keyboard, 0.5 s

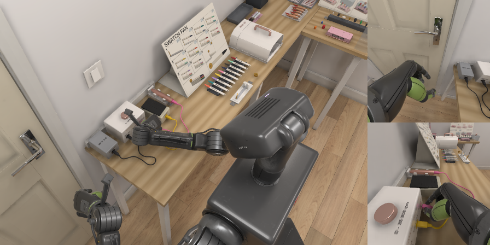R -162 1082 806, -40 80 44, 74 -1 68, 0, tips 14 36 124, 16 56 125, 7 45 63, -11 43 56, -22 42 51. L -282 934 411, 8 80 60, 99 0 -12, 17, tips 15 -24 124, 15 -70 125, 6 -43 74, -10 -40 66, -22 -39 60. Base. Camera 1119, 1 80 60, 100 -1 0

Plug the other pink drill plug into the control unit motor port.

R> a2 r1 thumb 1 0 0 L> x1
